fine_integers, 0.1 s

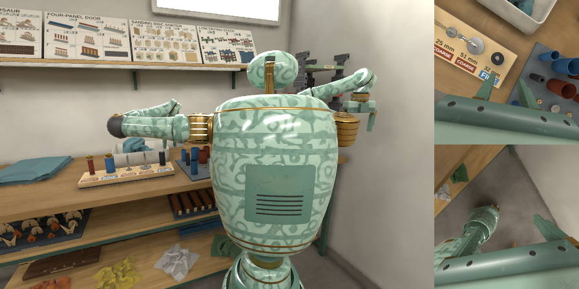R 319 -419 267, 0 0 -100, 0 -100 0, 110. L 422 458 155, 21 20 -96, 67 -74 0, 47. Base. Camera -638 124 445, 96 7 -26, 7 -100 -1
31876,-41863,26672,31405,-5,-6,11000,42175,45760,15509,-28012,-10857,-4127,4721,0,0,0

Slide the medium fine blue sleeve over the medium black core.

31892,-41886,26665,31409,-6,-6,11000,40499,40168,13599,-28792,-10856,-2025,4721,-9,-3,4
